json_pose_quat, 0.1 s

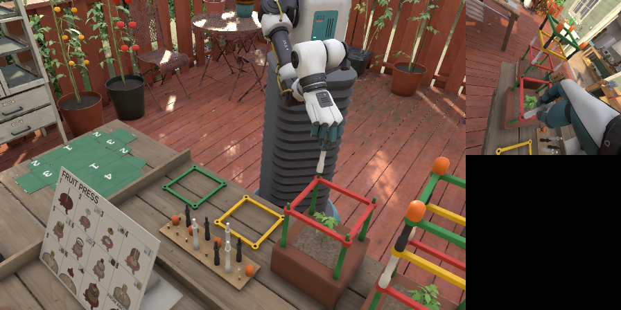R 610 -156 367, 3 1 -100, 97 24 3, 5, tips 15 36 125, 24 56 126, 6 56 125, -10 42 56, -22 42 51. Base. Camera 1312 -477 869, -80 9 -59, 11 99 0
{"arm": {"position": [0.610, -0.156, 0.367], "rotation": [0.008, 0.617, 0.787, 0.011], "gripper": 0.005, "thumb": [0.015, 0.036, 0.125], "index": [0.024, 0.056, 0.126], "middle": [0.006, 0.056, 0.125], "ring": [-0.010, 0.042, 0.056], "little": [-0.022, 0.042, 0.051]}, "base": [0.000, 0.000, 0.000]}

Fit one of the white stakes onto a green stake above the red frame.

{"arm": {"position": [0.610, -0.157, 0.364], "gripper": 0.000, "thumb": [0.016, 0.049, 0.121], "index": [0.023, 0.049, 0.123], "middle": [0.006, 0.050, 0.122], "ring": [-0.011, 0.042, 0.056], "little": [-0.021, 0.041, 0.051]}}
